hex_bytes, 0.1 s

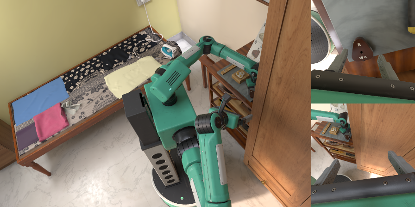R 135 842 535, 57 62 55, 77 -17 -61, 110. L 363 1335 995, 0 100 0, 100 0 6, 68. Base. Camera 1391, -18 78 59, 97 23 0

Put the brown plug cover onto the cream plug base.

8008008008008008000007FC7F88507EE80D7FC6B6800800800
